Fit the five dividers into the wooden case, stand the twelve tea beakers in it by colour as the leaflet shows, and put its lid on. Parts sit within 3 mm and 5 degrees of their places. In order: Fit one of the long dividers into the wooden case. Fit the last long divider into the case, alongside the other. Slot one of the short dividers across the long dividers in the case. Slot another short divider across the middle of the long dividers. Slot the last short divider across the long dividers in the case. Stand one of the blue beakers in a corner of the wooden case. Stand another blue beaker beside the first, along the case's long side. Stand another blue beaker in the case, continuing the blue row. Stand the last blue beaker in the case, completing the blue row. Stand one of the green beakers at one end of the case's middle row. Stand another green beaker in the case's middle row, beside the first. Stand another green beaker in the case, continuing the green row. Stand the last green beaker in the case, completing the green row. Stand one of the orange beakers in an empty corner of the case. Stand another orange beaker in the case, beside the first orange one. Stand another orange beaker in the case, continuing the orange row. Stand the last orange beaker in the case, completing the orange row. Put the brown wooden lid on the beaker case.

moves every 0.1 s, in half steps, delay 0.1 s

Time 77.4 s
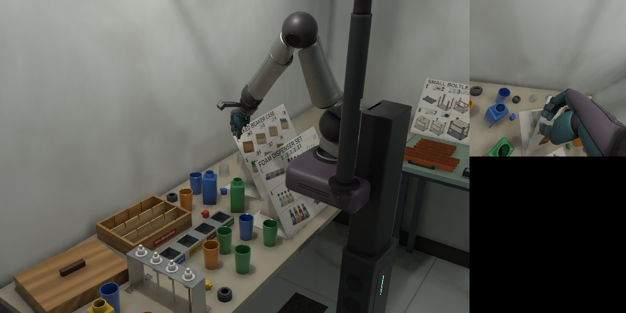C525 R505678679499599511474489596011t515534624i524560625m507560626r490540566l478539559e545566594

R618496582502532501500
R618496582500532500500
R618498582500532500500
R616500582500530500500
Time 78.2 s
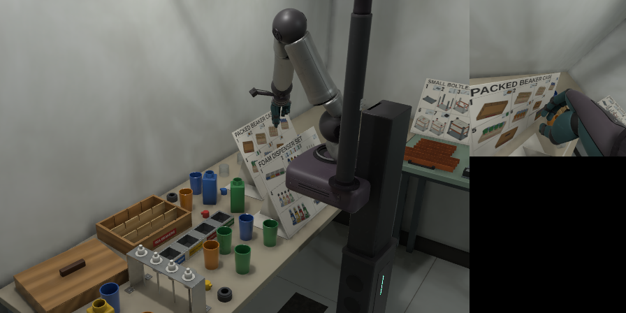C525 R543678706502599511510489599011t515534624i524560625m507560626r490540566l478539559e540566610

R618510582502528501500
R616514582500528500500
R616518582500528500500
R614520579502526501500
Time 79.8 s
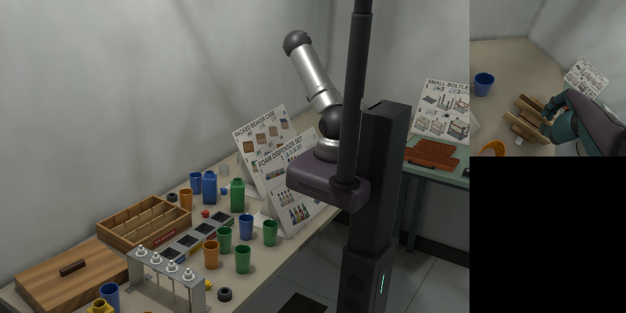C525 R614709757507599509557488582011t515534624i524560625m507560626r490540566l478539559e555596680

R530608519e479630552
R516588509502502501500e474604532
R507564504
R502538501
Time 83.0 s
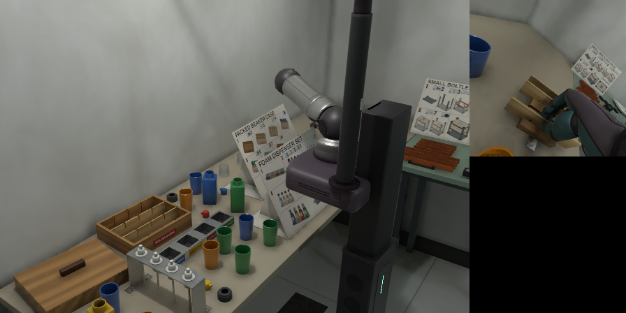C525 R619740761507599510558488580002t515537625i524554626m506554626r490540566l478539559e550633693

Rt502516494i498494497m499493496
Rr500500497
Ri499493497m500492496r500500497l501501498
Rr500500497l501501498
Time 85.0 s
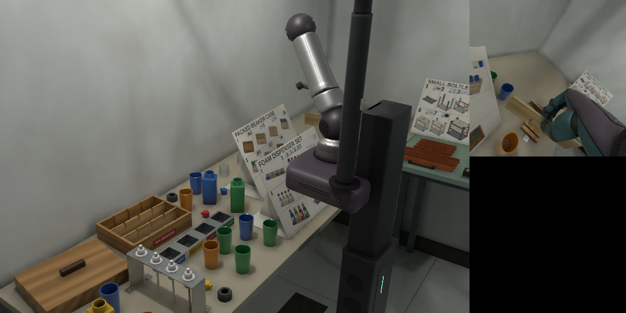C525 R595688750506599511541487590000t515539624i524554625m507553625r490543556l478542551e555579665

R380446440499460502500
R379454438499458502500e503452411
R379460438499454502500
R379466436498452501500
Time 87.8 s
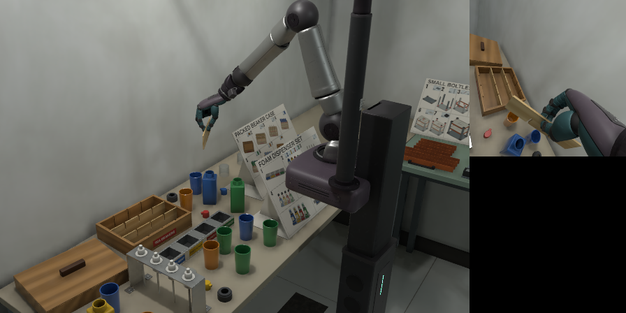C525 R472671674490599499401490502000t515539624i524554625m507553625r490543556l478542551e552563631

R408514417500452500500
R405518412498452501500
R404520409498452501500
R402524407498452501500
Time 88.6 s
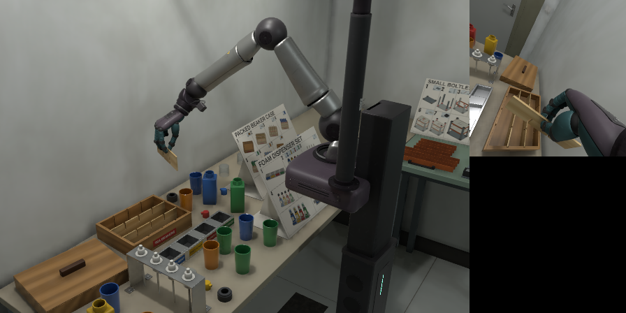C525 R438679643493600493415491449000t515539624i524554625m507553625r490543556l478542551e529577633

R412560408499464502500
R415568413499468502500
R422580419499472502500
R428592425499476502500
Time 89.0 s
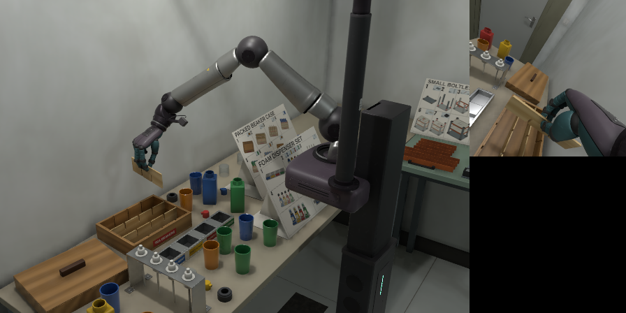C525 R423690628495599491427490432000t515539624i524554625m507553625r490543556l478542551e515590631

R440606435500482500500e432616491
R451616446500486500500
R467612463499492502500
R481600478499494502500
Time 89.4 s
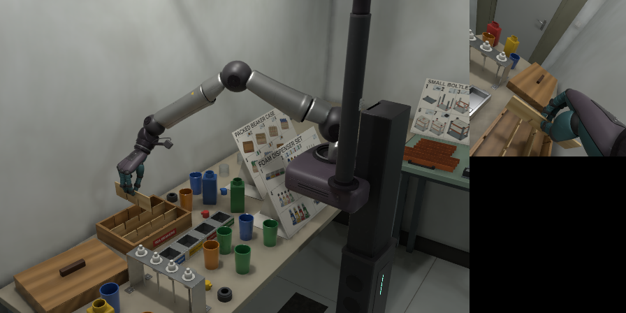C525 R412708617496600491435491425000t515539624i524554625m507553625r490543556l478542551e503609629

R493576490
R497554495
R501528498
hold
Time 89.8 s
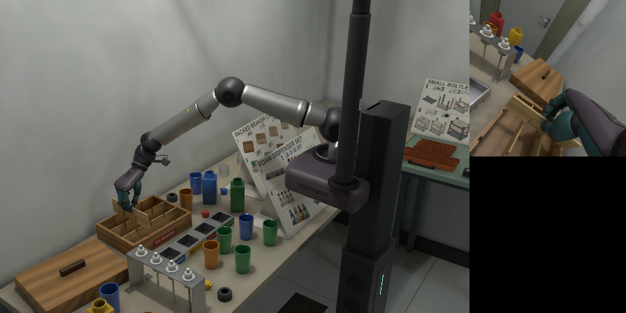C525 R410721615496599490437490423000t515539624i524554625m507553625r490543556l478542551e498621629

hold
R504500501
hold
hold
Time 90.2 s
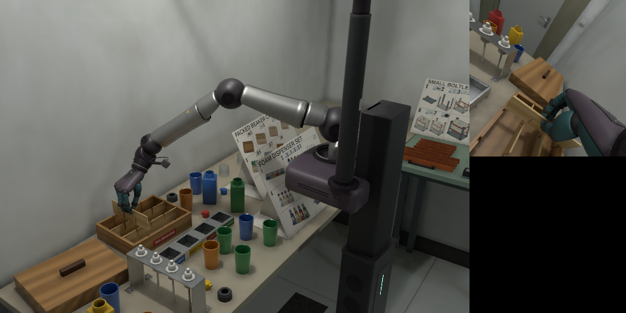C525 R410722615496599490437490423000t515539624i524554625m507553625r490543556l478542551e498623629

Rt502514495
hold
R506496502
hold
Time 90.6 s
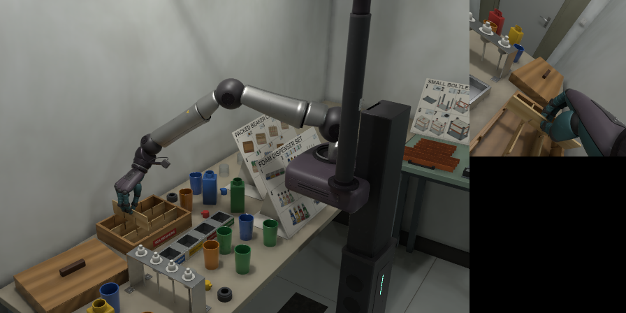C525 R410722615496599490437490423000t516539624i524554625m507553625r490543556l478542551e498623629

hold
R504498501
hold
hold
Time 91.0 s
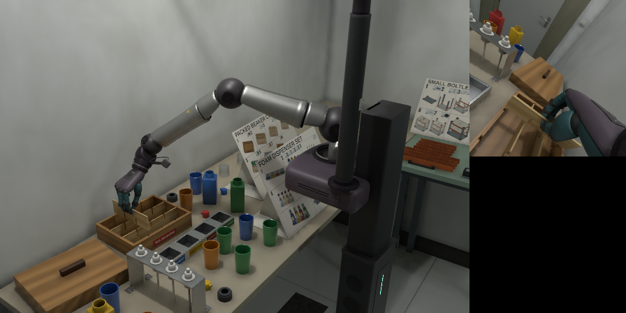C525 R410722615496599490437490423000t516539624i524554625m507553625r490543556l478542551e498623629

Rl501499501
hold
hold
Rl501499501
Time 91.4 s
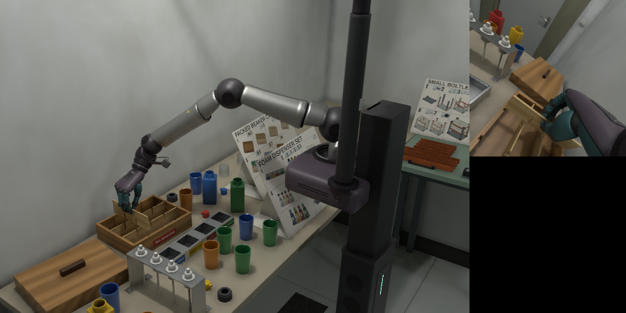C525 R410722615496599490437490423000t516539624i524554625m507553625r490543556l479541552e498623629

hold
Rl501499501
hold
hold
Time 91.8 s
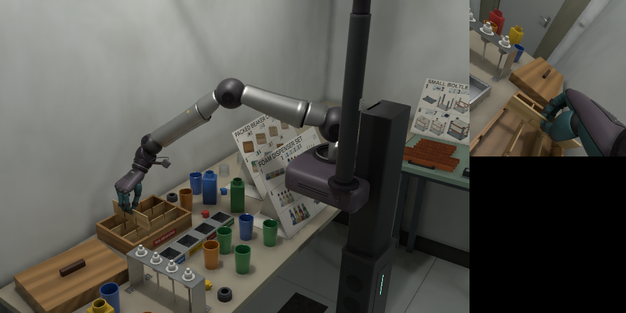C525 R410722615496599490437490423000t516539624i524554625m507553625r490543556l479540552e498623629

hold
R502500499500498500500
R502502499498496499500
R501504498498494499500
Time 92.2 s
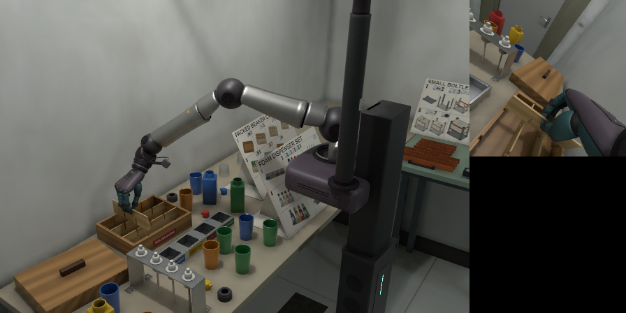C525 R410722615496599490437490423000t516539624i524554625m507553625r490543556l479540552e498623629

R501506498
R501506498
R502506499500498500500
R502506499
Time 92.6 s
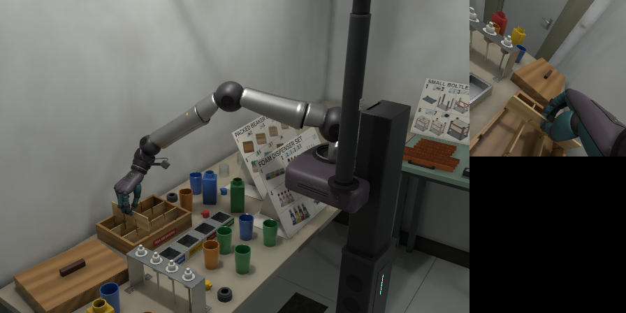C525 R410724615496599490439490422000t516539624i524554625m507553625r490543556l479540552e497625629

R502506501500498500500
R502506499
R502506499499498502500
R502504499
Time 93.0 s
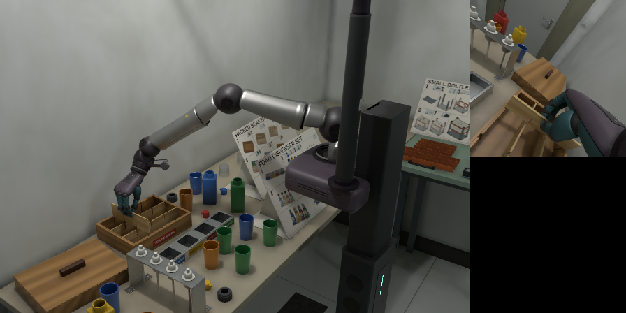C525 R410725615497599490440490421000t516539624i524554625m507553625r490543556l479540552e497627629

R502504499
R502504501
R502506501500502500500
R499506502
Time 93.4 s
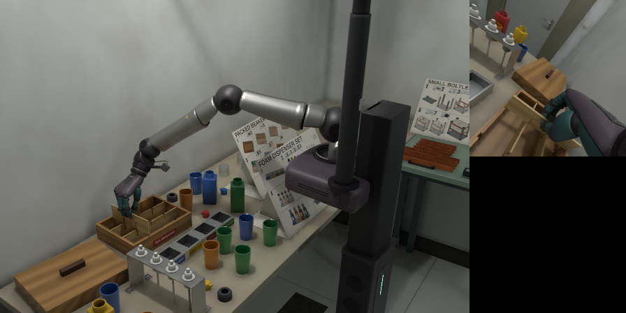C525 R409726614496599489440489421000t516539624i524554625m507553625r490543556l479540552e497628629

R499504502
R499504502500502500500
R502502501
R502502499501502502500
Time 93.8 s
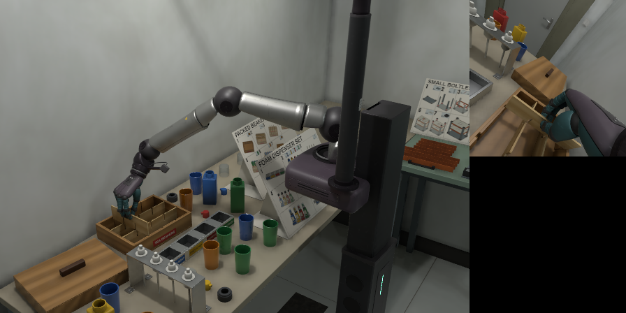C525 R409728614496599489439489421000t516539624i524554625m507553625r490543556l479540552e497629629

R502502499501502502500
R504502499503500503500
R506502500503498503500
R507502498503498505500
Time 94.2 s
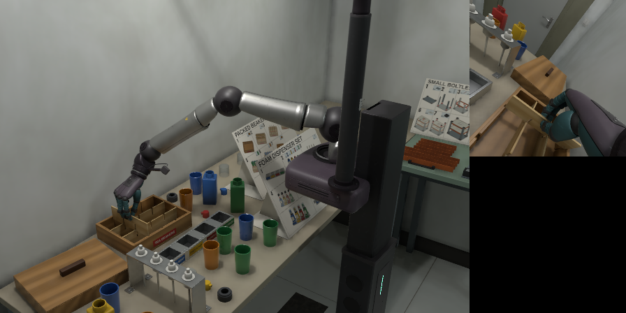C525 R409728614495599490439489422000t516539624i524554625m507553625r490543556l479540552e497629629

R507504496503500505500
R507502498
hold
hold
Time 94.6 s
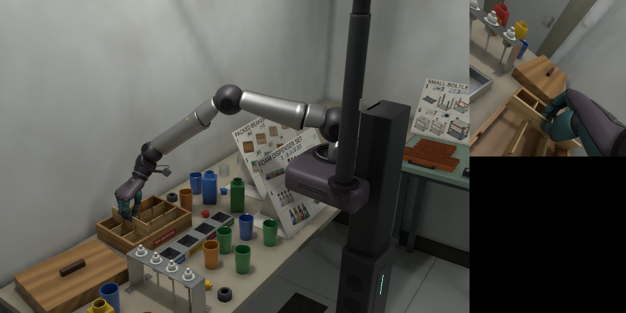C525 R410729614493599492439489421000t516539624i524554625m507553625r490543556l479540552e497628629

hold
R504500499502500501500
R504504499
R504510499
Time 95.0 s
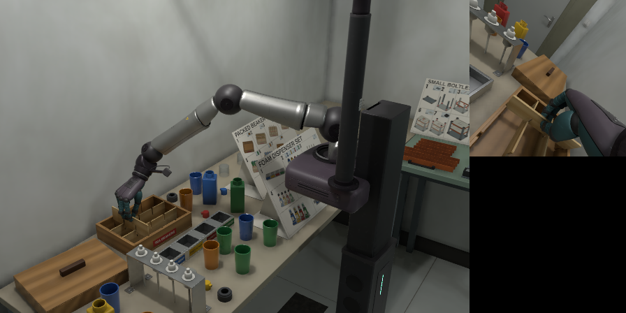C525 R410729614493599492439490421000t516539624i524554625m507553625r490543556l479540552e497628629

R502512501
R502512501499500502500
R504512501
R504512499
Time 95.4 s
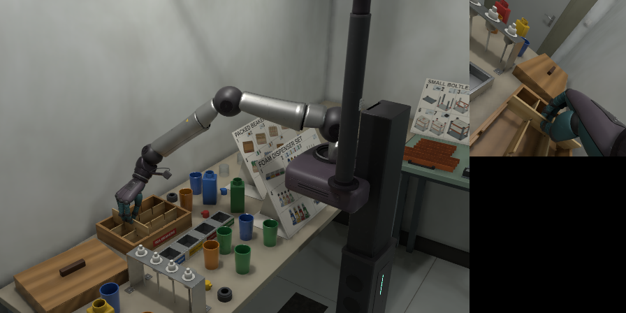C525 R410732614492599493439490421000t516539624i524554625m507553625r490543556l479540552e497629629

R504512499
R502512501
R502512501
R502514501
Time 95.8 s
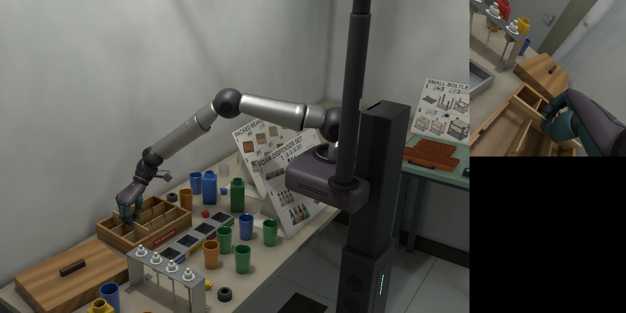C525 R410734614492599492439489421000t516539624i524554625m507553625r490543556l479540552e496631629

R504514501e498518506
R504512499e498516506
R504512501e501514504
R502512499e501516504
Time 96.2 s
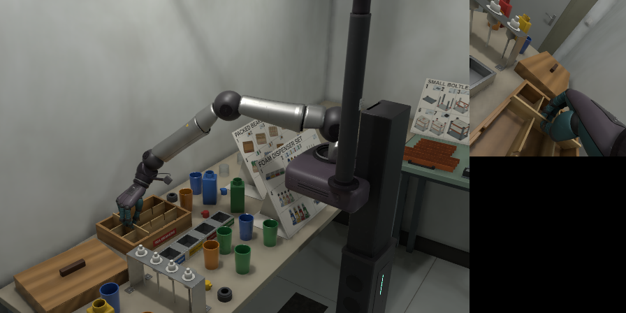C525 R410737614492599492439489421000t516539624i524554625m507553625r490543556l479540552e496633630

R502512501e498518499
R502512501e501516498
R504510501e499514498
R504510499e499514498
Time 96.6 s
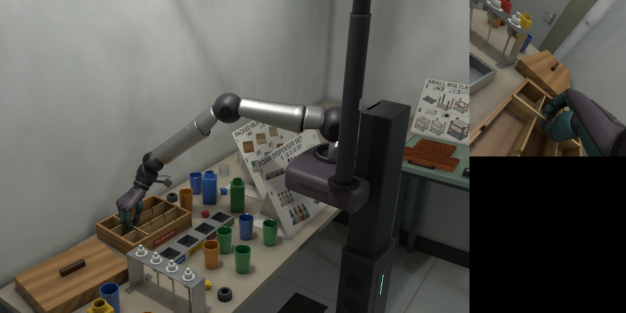C525 R409739614492599492439489421000t516539624i524554625m507553625r490543556l479540552e496635630

R504506499e499510498
Re500508500
hold
hold
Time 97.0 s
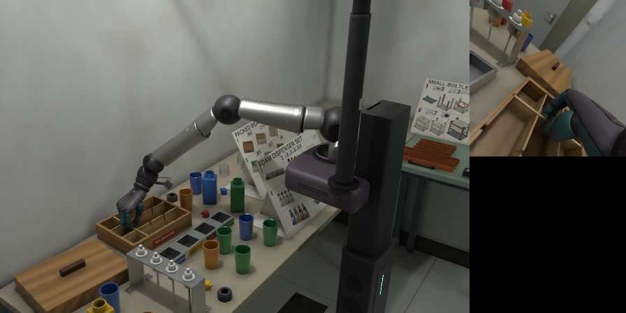C525 R410740614492599493439489421000t516539624i524554625m507553625r490543556l479540552e496637630

hold
Rt501513496i499494498m499493497l500499501
Rt501506498i499497499m500497498
Rt500499500i500501500m500501500l500501500
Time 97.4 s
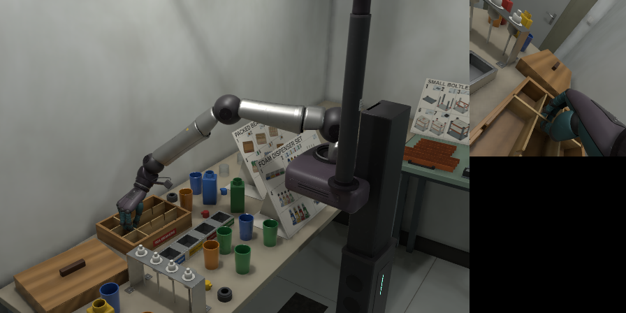C525 R410740614492599493439489421000t516539624i524554625m507553625r490543556l479539553e496637630

Rt500497500i500503500m500503500l500501500
Rt500496500i500505500m500504500
Rl501500500
R502498501i500503500m500504500r500498502l501500502
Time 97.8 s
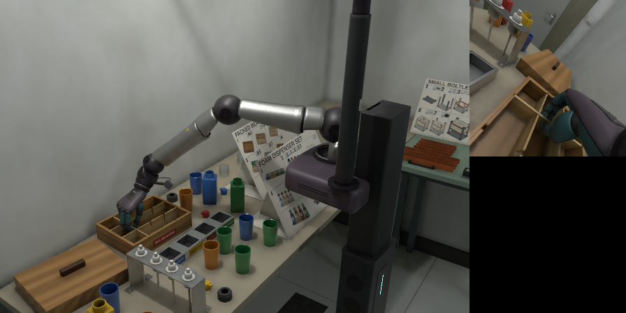C525 R410740614492599493439489421007t516535624i524558625m507557625r490543556l478540553e496637630

Rm499503500r500498504l501499503
Rt499499500r500497504l500499505
Rr500499505
Rr500500504l500500503
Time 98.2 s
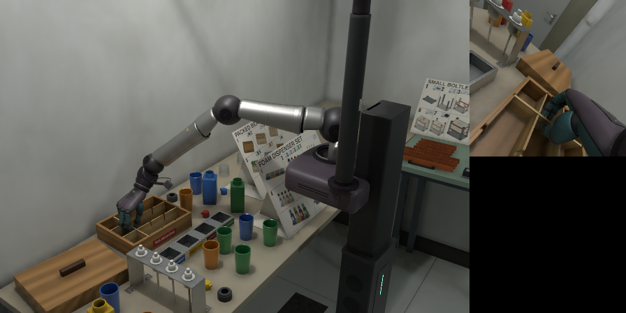C525 R410741614492599492439489421011t515534624i524560625m506560625r490540560l479538557e496637630

R504484501r500500504
R504464501r500500502
R507430504500502500500r500500502l500500501
R514398508
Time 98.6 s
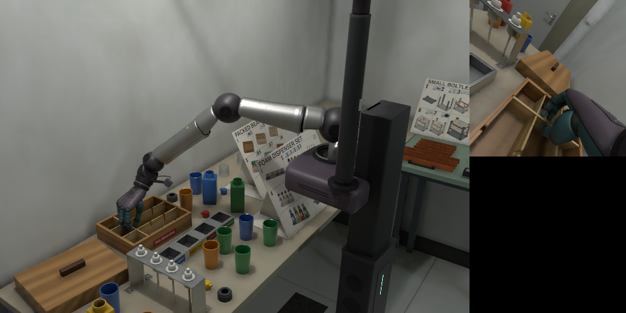C525 R410738614492599493439489421011t515534624i524560625m506560625r490540565l479539559e496635630

R530378519500506500500
R545372530500510500500e540370514
R564382544500514500500e552368523
R576394553500518500500e563374527
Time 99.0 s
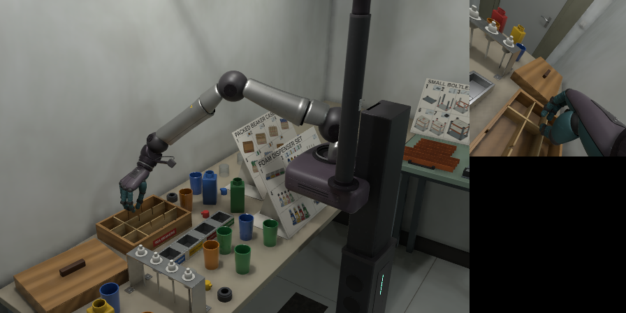C525 R414718617491599493436489424011t515534624i524560625m506560625r490540566l478539560e500617630

R588410563500522500500e569384526
R597420566501526498500e576392526
R603432570501530498500
R606440573499532498500
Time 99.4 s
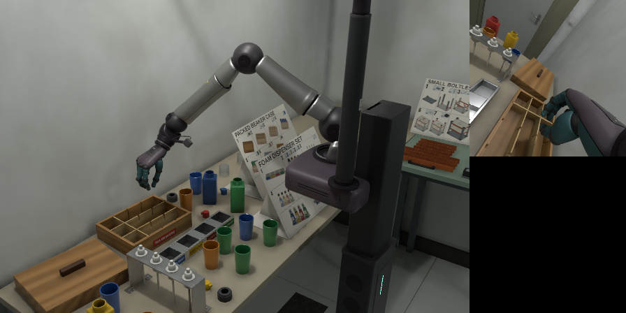C525 R429703628490599494427489433011t515534624i524560625m506560625r490540566l478539560e512596635

R609450578498534499500
R611454578500538500500
R612460579500540500500
R614466579501542498500
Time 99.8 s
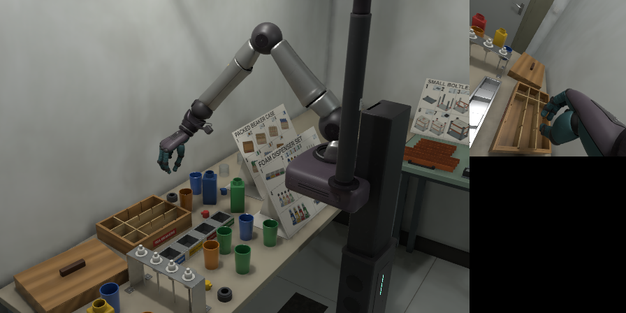C525 R446695641489599496414489450011t515534624i524560625m506560625r490540566l478539560e526581640

R614472579501544498500
R614474579500546500500
R612478579500548500500
R611480576500548500500
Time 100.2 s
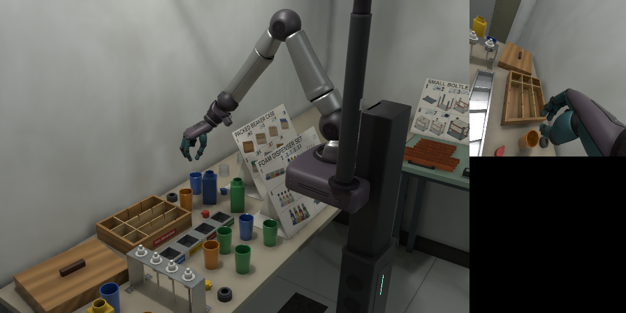C525 R465690654488599499404489474011t515534624i524560625m506560625r490540566l478539560e540571640

R609484576498548499500
R606486573498548499500
R604488572500548500500
R602490571501548498500
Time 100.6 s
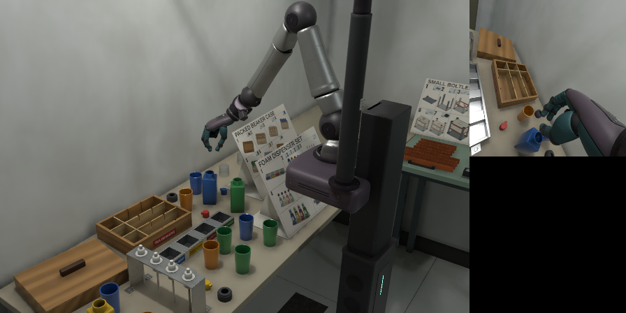C525 R483687667488599501401488502011t515534624i524560625m506560625r490540566l478539560e551566639

R601490569501548498500
R599492568500548500500
R599494568500548500500
R599496568500548500500
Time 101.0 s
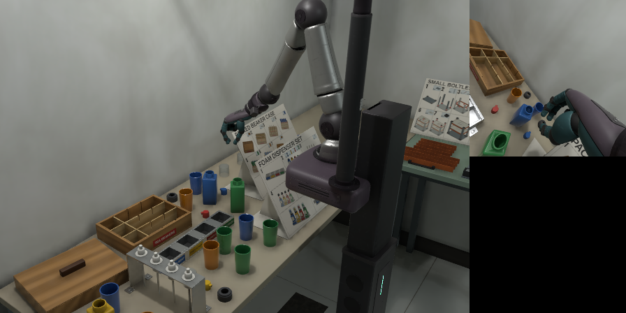C525 R499686679489599504405488529011t515534624i524560625m506560625r490540566l478539560e559562636

R597494568500548500500
R597496568500548500500
R595496567500548500500
R597498568501548498500
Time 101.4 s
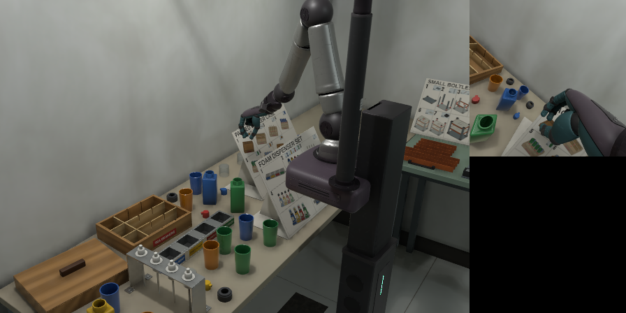C525 R515685691490599507417488555011t515534624i524560625m506560625r490540566l478539560e563561635

R595498567501548498500
R597500568501548498500
R597500568500548500500
R597500568502548501500
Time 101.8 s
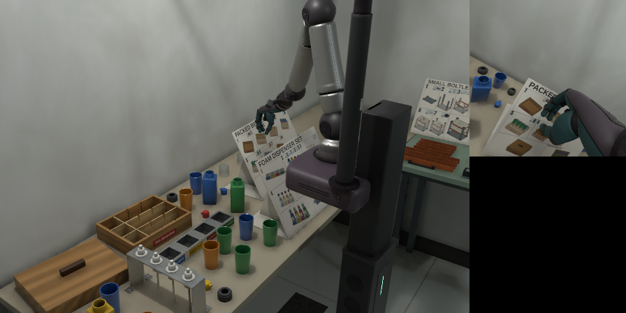C525 R531685703493599509435489575011t515534624i524560625m506560625r490540566l478539560e565561636

R597502568502548501500
R598502570502548501500
R600504571500548500500
R602506571500548500500
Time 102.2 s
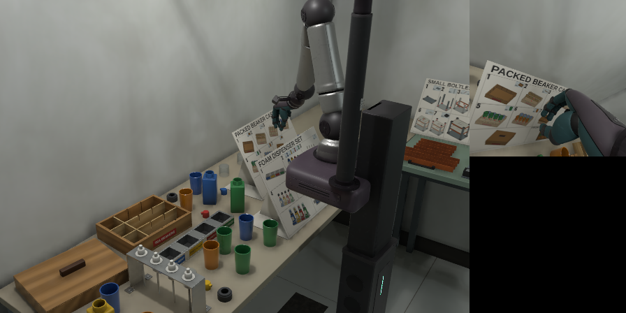C525 R547685715495599511459488590011t515534624i524560625m506560625r490540566l478539560e564562639

R602508571501548498500
R604508572501548498500
R605510574501548498500
R609512578502548501500
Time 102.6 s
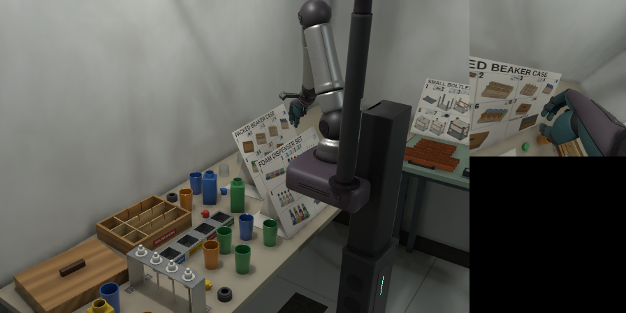C525 R565687727499599511485489598011t515534624i524560625m506560625r490540566l478539560e563565646

R610516580502548501500
R612520581502548501500
R612524581501546498500
R612528579501544498500
